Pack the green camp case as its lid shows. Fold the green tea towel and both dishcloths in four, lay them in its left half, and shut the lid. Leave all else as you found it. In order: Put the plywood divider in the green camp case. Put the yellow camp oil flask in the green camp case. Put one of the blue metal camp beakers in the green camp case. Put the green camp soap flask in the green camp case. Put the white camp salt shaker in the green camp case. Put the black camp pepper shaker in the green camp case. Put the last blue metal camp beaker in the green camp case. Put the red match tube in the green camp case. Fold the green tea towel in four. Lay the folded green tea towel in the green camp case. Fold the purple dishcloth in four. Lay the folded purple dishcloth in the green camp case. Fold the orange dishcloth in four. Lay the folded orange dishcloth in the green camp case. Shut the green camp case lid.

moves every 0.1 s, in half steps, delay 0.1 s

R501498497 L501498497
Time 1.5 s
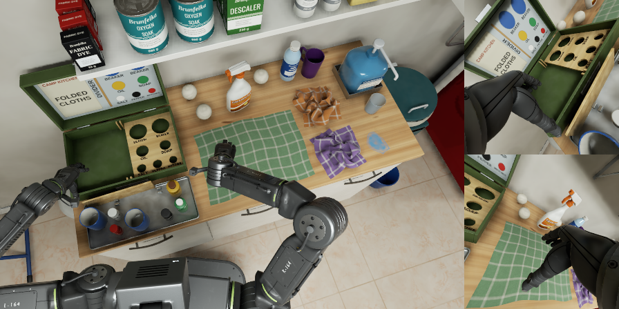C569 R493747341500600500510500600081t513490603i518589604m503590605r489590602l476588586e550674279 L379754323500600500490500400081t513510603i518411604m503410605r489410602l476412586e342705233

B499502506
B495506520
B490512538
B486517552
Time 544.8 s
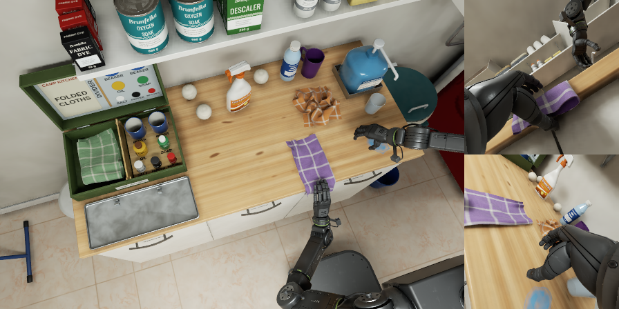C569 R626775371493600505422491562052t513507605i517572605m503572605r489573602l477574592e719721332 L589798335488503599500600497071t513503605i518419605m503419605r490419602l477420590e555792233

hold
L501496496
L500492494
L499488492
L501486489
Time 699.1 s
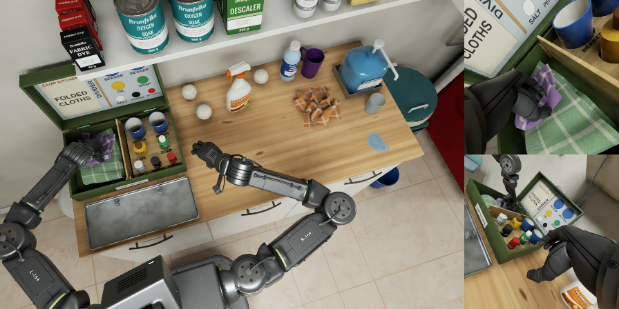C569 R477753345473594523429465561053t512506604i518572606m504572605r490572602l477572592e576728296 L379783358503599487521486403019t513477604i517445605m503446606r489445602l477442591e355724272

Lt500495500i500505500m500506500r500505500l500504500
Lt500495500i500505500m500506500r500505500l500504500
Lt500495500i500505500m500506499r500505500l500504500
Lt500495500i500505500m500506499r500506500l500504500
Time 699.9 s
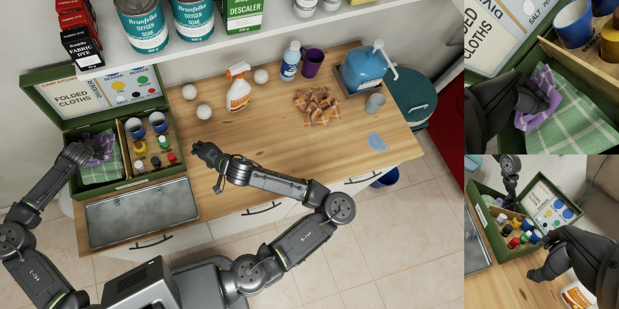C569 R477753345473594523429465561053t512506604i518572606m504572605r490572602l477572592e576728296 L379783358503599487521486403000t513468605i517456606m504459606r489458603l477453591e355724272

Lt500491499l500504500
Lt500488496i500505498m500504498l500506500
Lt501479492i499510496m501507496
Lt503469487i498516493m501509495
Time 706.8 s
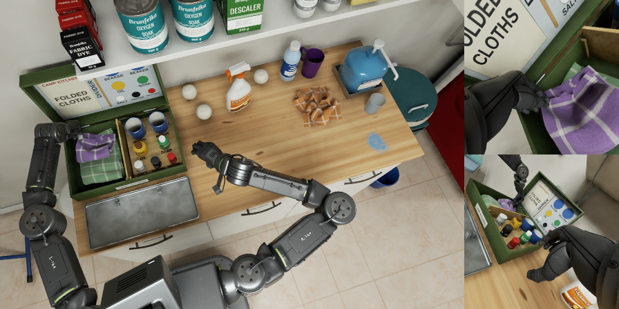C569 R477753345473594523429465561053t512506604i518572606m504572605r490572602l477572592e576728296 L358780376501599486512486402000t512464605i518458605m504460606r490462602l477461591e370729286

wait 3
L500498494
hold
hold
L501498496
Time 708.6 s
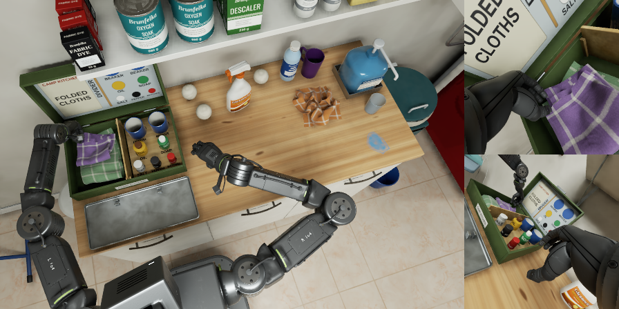C569 R477752345473594523429465561053t512506604i518572606m504572605r490572602l477572592e576728296 L358779376501599486512486402015t513475604i517447605m504449604r489447602l477445592e369729285

L503498495t500499500m499493502
L502496493
L500492494
L498488494
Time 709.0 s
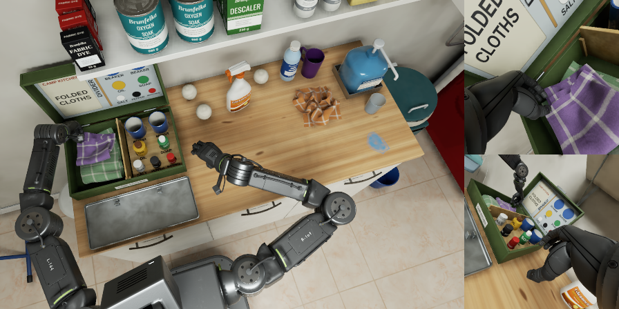C569 R477753345473594523429465561053t512506604i518572606m504572605r490572602l477572592e576728296 L358779375501599486512486402016t513474604i518447605m503444605r489447602l477445592e368728284

L498484494m500499501
L498478494m500503500
L500472494m500505499
L501466491e497480499
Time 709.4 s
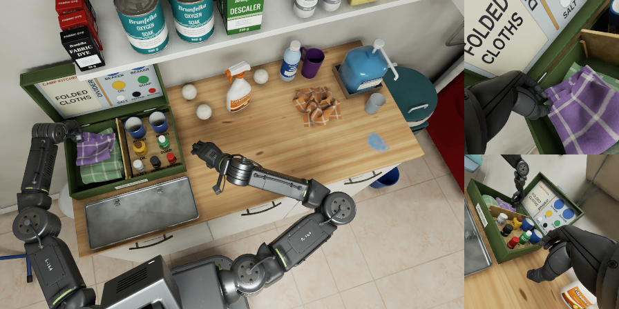C569 R477753345473594523429465561053t512506604i518572606m504572605r490572602l477572592e576728296 L358776375501599486512486402016t513474604i518447605m503444606r489447602l477445592e367727284

L504462488e492478494
L507460483e486476488
L510456480e482476485
L511454477e481474481
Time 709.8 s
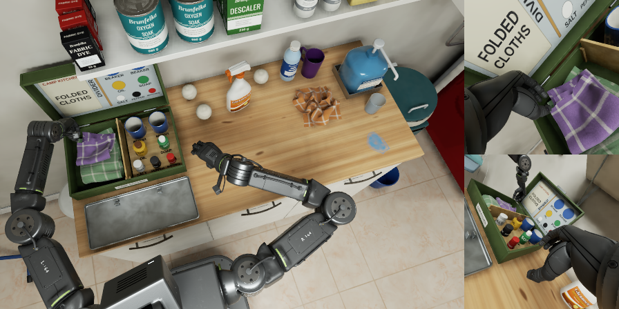C569 R477753345473594523429465561053t512506604i518572606m504572605r490572602l477572592e576728296 L359770373501599486512486402015t513474604i518447605m503447605r489447602l477445592e365724282

L513454475
L510470480
L504484488499500498500
hold
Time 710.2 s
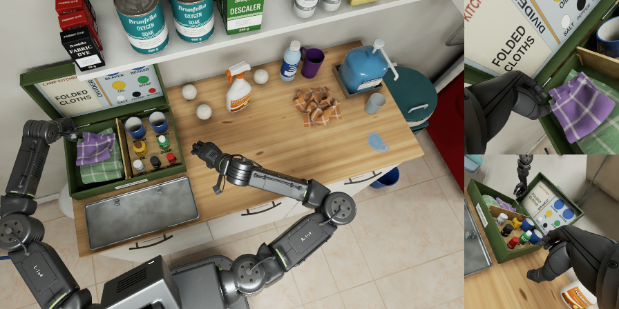C569 R477752345473594523429465561053t512506604i518572606m504572605r490572602l477572592e576728296 L361763370501599486512486402015t513474604i518447605m503447605r489447602l477445592e361719278

hold
hold
hold
hold
L500508494509500501500t500496500i500505500m500505500r500506500l500505500
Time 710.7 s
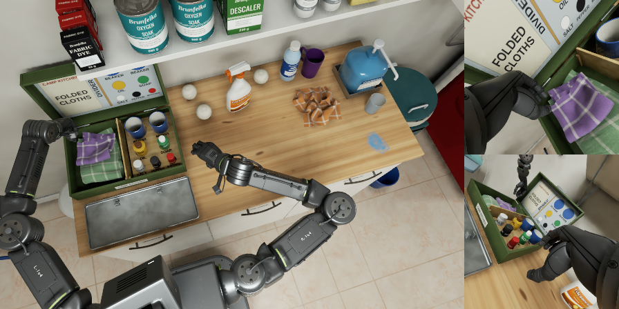C569 R477753345473594523429465561053t512506604i518572606m504572605r490572602l477572592e576728296 L361763370502599486512486402015t513474604i518447605m503447605r489447602l477445592e361719278

L499520492518500503500
L496536489531500505500t500496500i500506500m500505500r500506500l500506500
L496544487537500505500t500496500i500506500m500505500r500506500l500506500
L498548486539500504500t500496500i500506500m500505500r500505500l500506500
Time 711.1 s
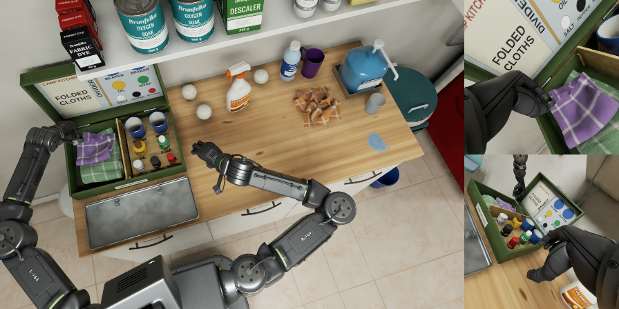C569 R477753345473594523429465561053t512506604i518572606m504572605r490572602l477572592e576728296 L360767370499600498512498401005t513470604i518453606m503452605r489453603l477451592e356721274

L500546487539500502500t500496500i500505499m501505500
L501544491532502502500t500496500i500503499
L502542493524502503500t500498500i500502500m500501500e485522480
Re495506504 L501538496520500502500t500493498i499505499m500502499e491522486
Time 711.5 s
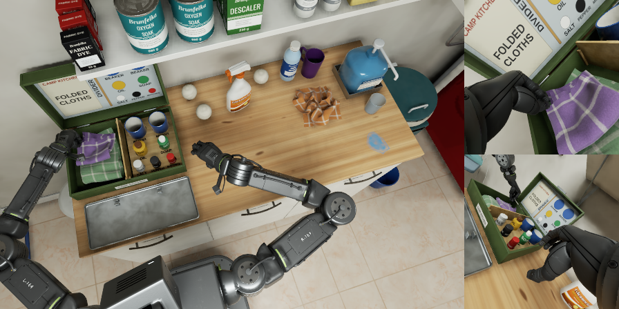C569 R477753345473594523429465561053t512506604i518572606m504572605r490572602l477572592e576728296 L360775369497598520512520403000t513466605i518457605m504457605r489458602l477456592e349727265

L501536496517500501500t501485494i499510497m500504498
L499532496515500501500t503478489i499514494m500507497
L499526498511500501500t502486494i499509496m500504498
L499520498t502496499i501504499m500501500
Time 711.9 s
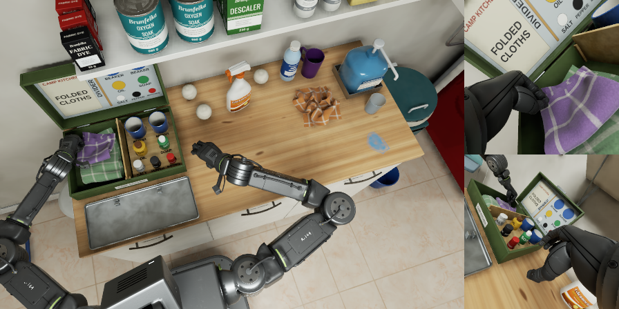C569 R477753345473594523429465561053t512506604i518572606m504572605r490572602l477572592e576729296 L360782369496596529511530405000t511462603i515457606m503459605r489458602l477456592e347731262

L500518500t502499500i503503499m501500500
L501514504t501499499
L502512508
L503508510i500504499r500502500l500501500
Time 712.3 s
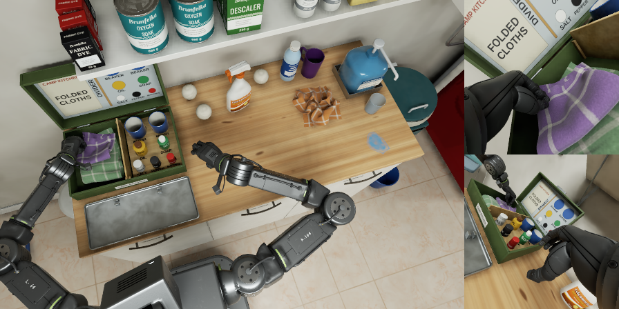C569 R477753345473594523429465561053t512506604i518572606m504572605r490572602l477572592e576729296 L360785369496595531512531406000t512464604i518457606m503459605r489458602l477456592e348733262

L504504513t502490496i499509497m500503498r500504500l500504500
L505500515t503481491i498513494m500505497
L507500515t503478490i497514493m500506497
L505498515
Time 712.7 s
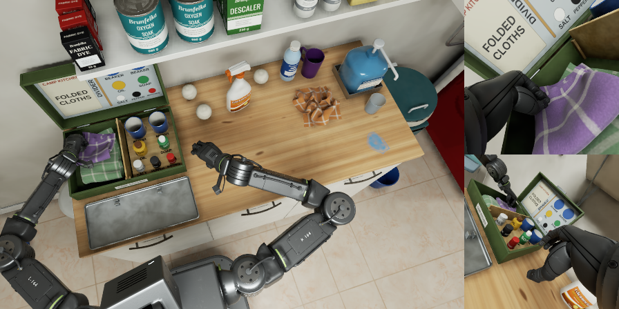C569 R477753345473594523429465561053t512506604i518572606m504572605r490572602l477572592e576729296 L361786372496595531511531406000t511462602i518459605m503459604r489461603l477459592e349734264

L507498515t504482491
L506498517t504484492i497511495
L505498515
L505498515m502506497
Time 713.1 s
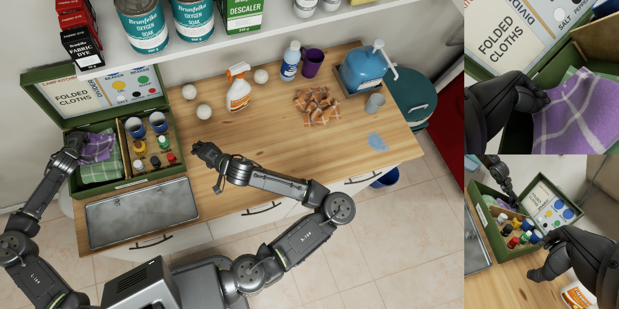C569 R477753345473594523429465561053t512506604i518572606m504572605r490572602l477572592e576729296 L361786375496595531511531406000t511458601i519461604m502459605r489462602l477460592e351734267

L506498513t504484492i497511494
L503498510
L504498505
hold
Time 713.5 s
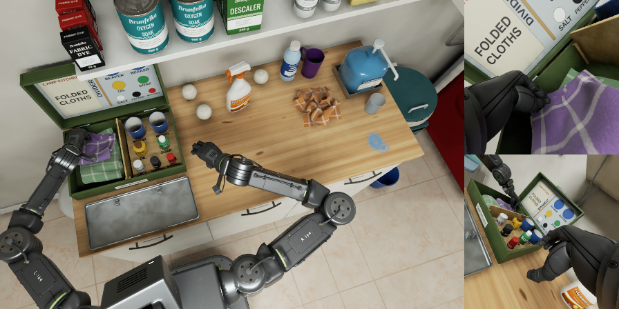C569 R477753345473594523429465561053t512506604i518572606m504572605r490572602l477572592e576729296 L362786378496595531511531406000t512457602i519462604m503458605r489462602l477460592e353734270

Li497511495
hold
Lm501507496
hold
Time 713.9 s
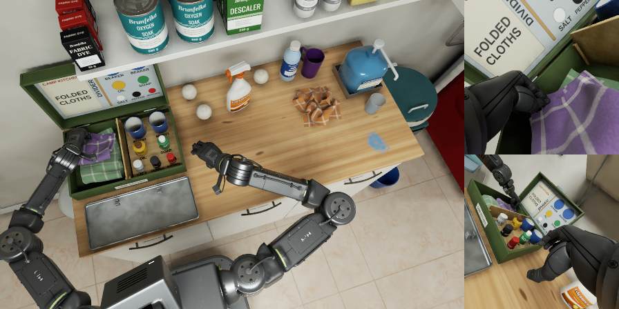C569 R477753345473594523429465561053t512506604i518572606m504572605r490572602l477572592e576729296 L362786378496595531512531406000t511458602i518461604m503458605r489462602l477460592e354735270

L499498498i498512494
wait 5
L501490496
L499482492
L496476482
L493476473
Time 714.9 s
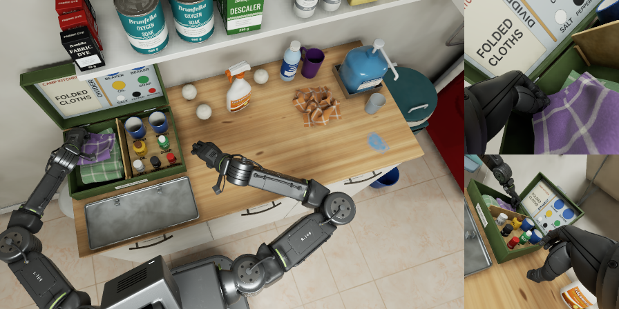C569 R477753345473594523429465561053t512506604i518572606m504572605r490572602l477572592e576729296 L362784378496595531512531406000t511458602i518461604m503458605r489462602l477460592e353734270

L489484466
L488492464
L490504470t502498500i499502499m500502499r500496500l500496500
L494512477t501504501i500499501m500501500
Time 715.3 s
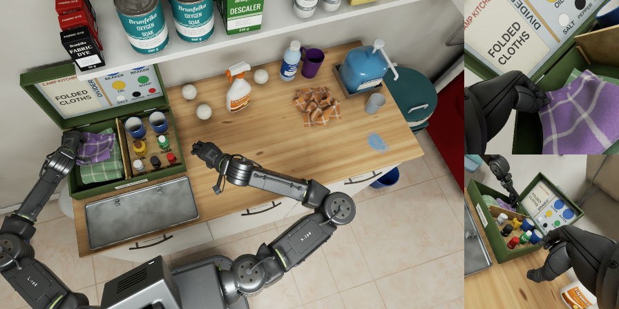C569 R477753345473594523429465561053t512506604i518572606m504572605r490572602l477572592e576729296 L360782372496595531512531406000t511458602i518461604m503458605r489462602l477460592e350733265

L498516486m500501500
L500516494t500504500i501500500m500501500e502502499
L499516498i501499500e505502509
L501516502
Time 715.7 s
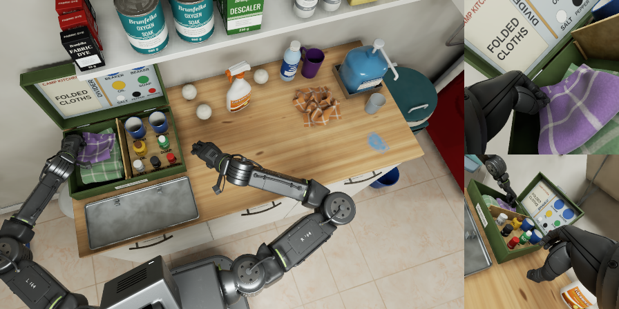C569 R477752345473594523429465561053t512506604i518572606m504572605r490572602l477572592e576729296 L360785370496595531512531406000t511460602i519460605m503459605r489458602l477456592e348734263

L504512505t500501500i500501499m500501499r500503500l500502500
L505508509t502493498i499505498m501503499r500504500l500504500
L506504513t503485493i498509495m501505497
L504502513t503482491i498510495m501506497
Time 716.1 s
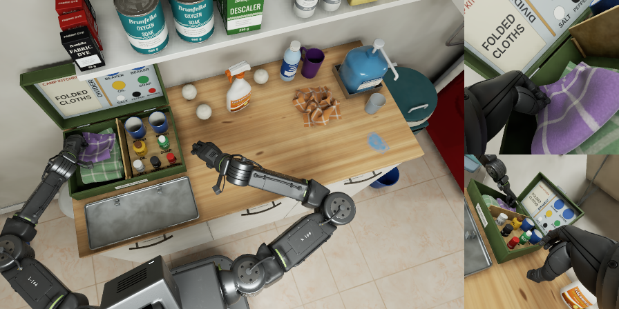C569 R477753345473594523429465561053t512506604i518572606m504572605r490572602l477572592e576729296 L360787372496595531511531406000t511460602i519462604m503459605r489461603l476459592e349734264

L504500513i499510495
L504498513i501510495
L506498513t506482492i501511495
L504498513
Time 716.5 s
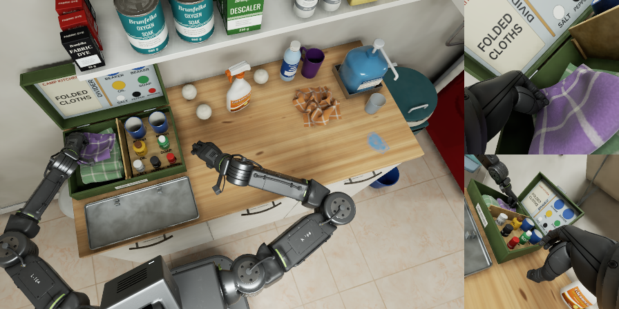C569 R477753345473594523429465561053t512506604i518572606m504572605r490572602l477572592e576729296 L361787375496595531512531406000t509459602i516463604m502458606r489462602l477460592e351735267

L506498511
L503498510
L502498508
hold
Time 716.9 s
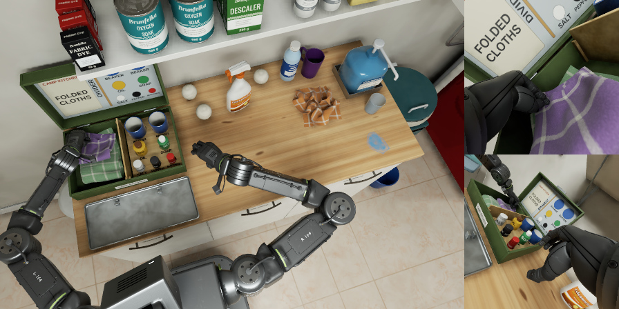C569 R477753345473594523429465561053t512506604i518572606m504572605r490572602l477572592e576729296 L362787377496595531512531406000t510458602i517462604m502458606r489462602l477460592e353735269

L503498501
hold
hold
Lm502508496
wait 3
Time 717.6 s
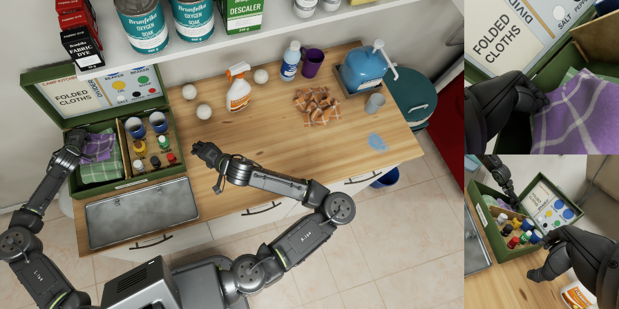C569 R477753345473594523429465561053t512506604i518572606m504572605r490572602l477572592e576729296 L362787378496595531511531406000t510459602i517462604m503458606r489462602l477460592e354735270

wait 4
L501490496
L499482490
L496476482
L493476473
L493486465
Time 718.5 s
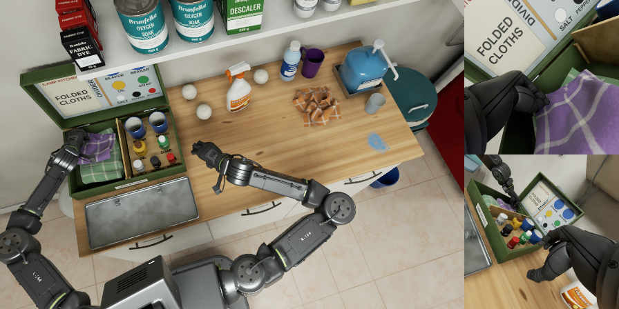C569 R477753345473594523429465561053t512506604i518572606m504572605r490572602l477572592e576729296 L362785377496595531512531406000t510459602i517462604m503458606r489462602l477460592e352734269

L492496463
L495508472
L497514484t503497499i500501499m501503498r500496500l500496500
L500518494500500500500t502502501i502498501m500501499
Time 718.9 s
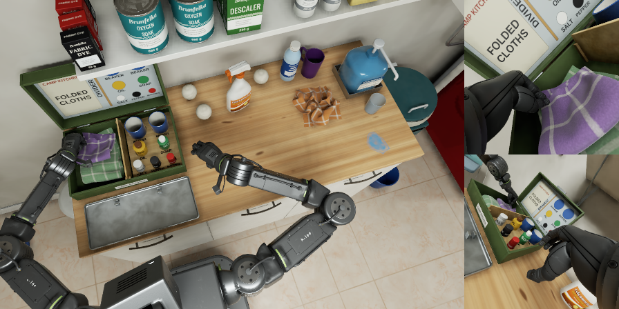C569 R477752345473594523429465561053t512506604i518572606m504572605r490572602l477572592e576729296 L360784371496595531512531406000t510459602i517462604m503458606r489462602l477460592e349733263

L501516497t501504501i502498501
L503514503t501502500
L504512507t502494497i500506498m501505499r500504500l500504500
L506508511t503486493i498511495m501507497
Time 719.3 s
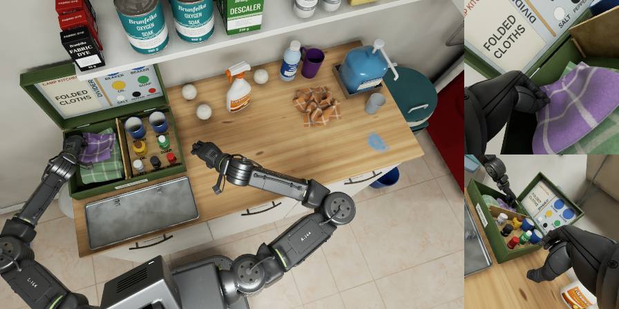C569 R477753345473594523429465561053t512506604i518572606m504572605r490572602l477572592e576729296 L360787371496595531512531406000t511459602i519460605m502457606r489458602l477456592e349735263

L504504511t503483491i498511494m501508496
L504500513t504484492i498510495
L504500513i501511495
L505498515t507483492i501511495m503508496
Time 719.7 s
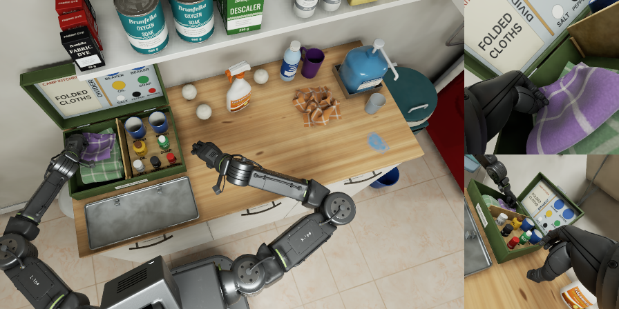C569 R477753345473594523429465561053t512506604i518572606m504572605r490572602l477572592e576729296 L361788373496595531512531406000t508459602i515463604m501458606r489462602l477460592e351736266

L504496513t506484492e514494517
L504492513e514492517
L504490511e512492517
L502486508
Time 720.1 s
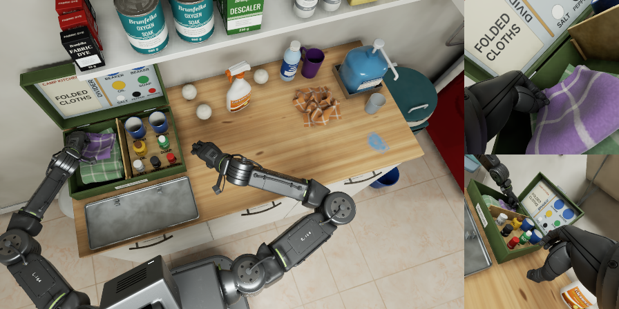C569 R477752345473594523429465561053t512506604i518572606m504572605r490572602l477572592e576728296 L362787376496595531512531406000t510459602i517463604m503457606r489462602l477460592e353735269

L503482503
L501478497
L502476493
L503470489498498501500
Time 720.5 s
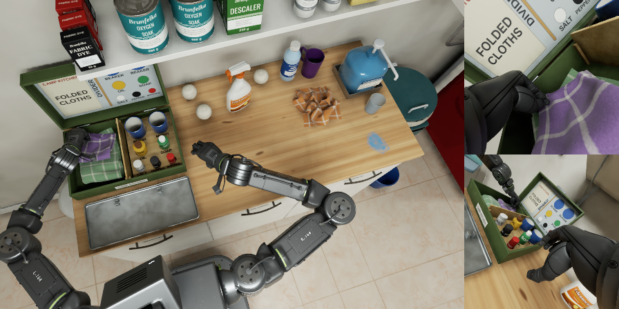C569 R477753345473594523429465561053t512506604i518572606m504572605r490572602l477572592e576729296 L362785377496595531512531406000t510459602i517463604m503457606r489462602l477460592e353733270

L505462484496496499500
L505448475491496499500t504491496i501504498m500505497r500496500l500496500
L506438468489494497500t502498499i501500500m500503498
L508432466489494497500t501504501i502496501m500501499
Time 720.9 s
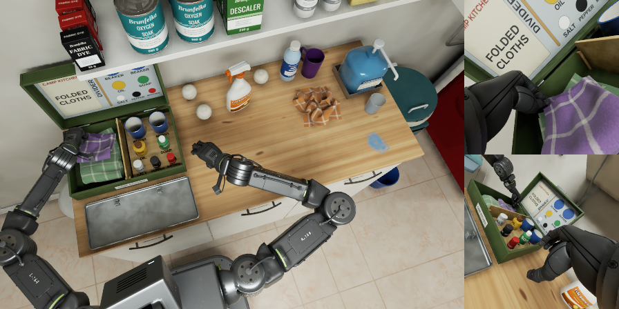C569 R477753345473594523429465561053t512506604i518572606m504572605r490572602l477572592e576729296 L363779375496596529513529405000t510458602i517463604m503457606r489462602l477460592e351730268

L509430463489494497500e489458487
L508434468489496497500t500502500i501498500e494456487
L507442470489496499500t500502500i501498501e495464491
L505456475491496499500e498474494
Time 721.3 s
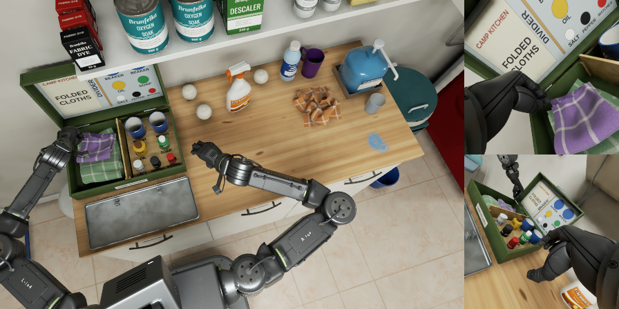C569 R477752345473594523429465561053t512506604i518572606m504572605r490572602l477572592e576728296 L364767369496597522517522404000t511459602i519461604m503457606r489458602l477457592e349723264

L503464482e498480494
L503482489496498499500t499503501e502490499
Li501498501
hold
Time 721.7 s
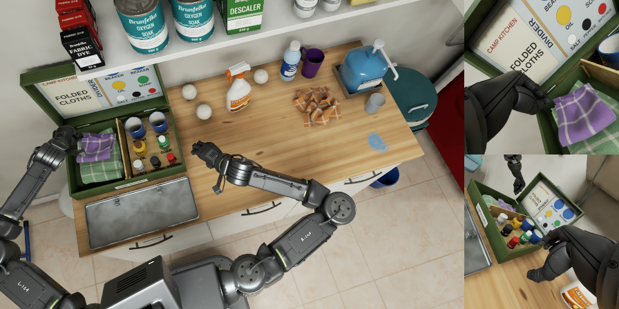C569 R477753345473594523429465561053t512506604i518572606m504572605r490572602l477572592e576729296 L365761366496598518519518404000t511459601i519461604m503457606r489458602l477456592e348719263

Lt499503500
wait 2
Li501498501
L499498498
L500498500
hold
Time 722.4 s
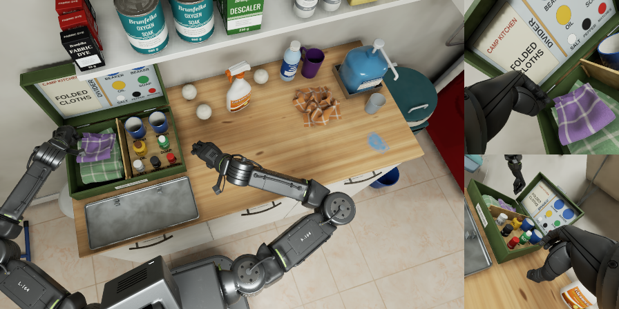C569 R477753345473594523429465561053t512506604i518572606m504572605r490572602l477572592e576729296 L365761366496598517519517403000t511460601i520461605m503457605r489458602l477456592e349719263

Li501497501
hold
hold
R484500509497504497500t500506500i500497499m500495500r500495500l499498499 L514494491500502500500t498505501i501496501m500499500r500497500l500498500
R468500523494508494500 L531488486500506500500t498514502i502488503m500491501r500489501l499492501
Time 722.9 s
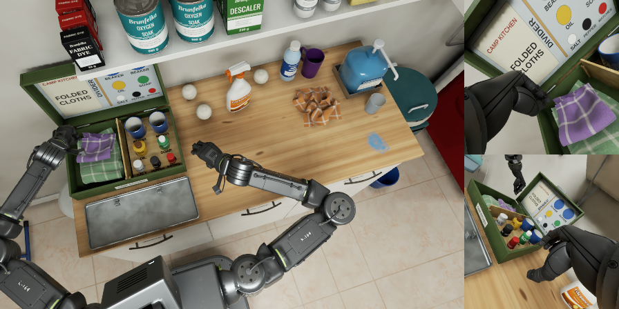C569 R477753345473594523429465561053t512506604i518572606m504572605r490572602l477572592e576729296 L365761366496598517519517403000t511460601i520460605m503458605r489458602l477456592e349719263

R447500538491512490500i500496500m500495500r500495500 L548480480497508499500t498524502i502478504m499481502r499479501l500481500
R435502547489514487500t500501500i500499500m499500500r500496500l500496500e422498583 L561478476496510499500t500524501i502477502m500484500r500484500l500481500
R431504552487516485500t501508499i500495500m500498499e408492585 L570478471493512498500t501515501i500483500m501486499r501492499
R429504553487516487500t500501500i500498500m500498500l500497500 L579480470493512498500i498491498r501494499l501493499
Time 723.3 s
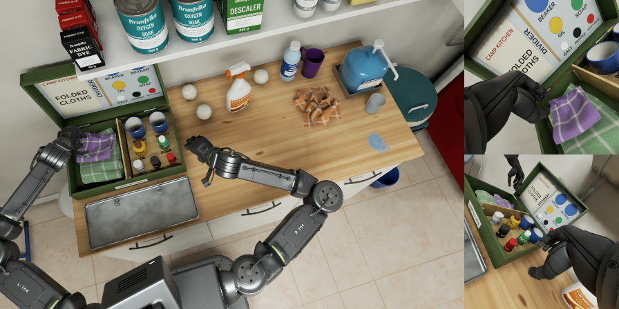C569 R470753351479596519431472567044t512512604i518568605m504567605r490567602l477569592e567730307 L372758363497599516515516403025t509480603i522443609m502442607r489441603l476440593e349717263

R431506552487518487500t500506500i500496500 L583488471493512498500t501502501
R434502549488518489500t501514498i499492499m500495500 L586490472494514500500t501500501i498497498m500499500e511486515
R441504545490518489500t500502500i500498500m500499500 L580496474494512500500i499499498e512486517
R449504538491514490500t500495500i500502500e421494536 L570498477496512499500t501499500i499500499e515486520
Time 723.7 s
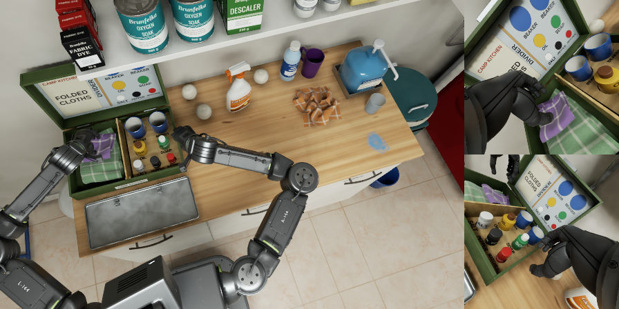C569 R458754360489599512437483576032t513519604i518563605m504565605r490565602l477566592e550728319 L386756359499599512508512401040t511487604i520435607m503435605r490435602l477433592e350716264

R461506530493512492500t499491501 L557500481496508499500
R473504521494508496500 L540498487496506499500i499500500
R485500511 L525498492497504499500t501500501
hold
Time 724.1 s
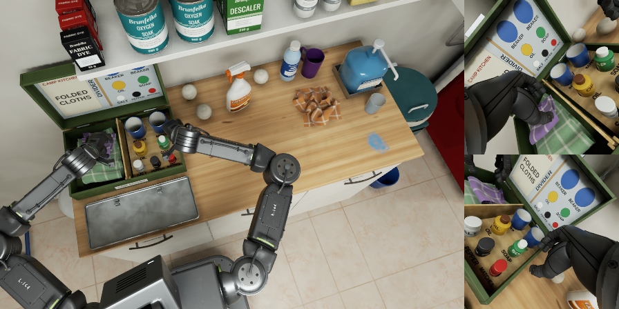C569 R450755366495600507442491581037t513515604i518564605m504564605r490565602l477566592e539727325 L397756355499600510503510401039t511486604i519435606m503435605r490435602l477433592e352714267

hold
L501498497
hold
hold
B499497500
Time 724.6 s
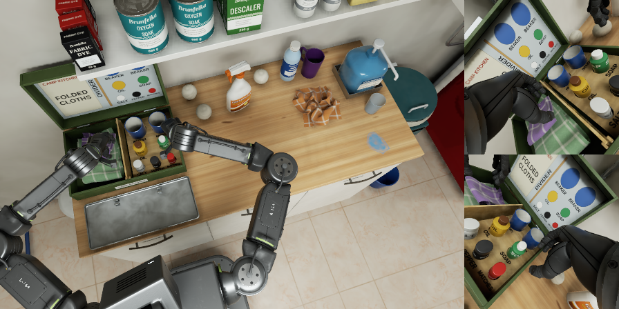C569 R449755367495600507443491581038t512514604i518565605m504565605r490565602l477566592e537727325 L398755355500600509502509400039t512486605i518435606m503435605r490435602l477433592e352714267

B498491500
B496484500
B495478500
R508500499 B493472500
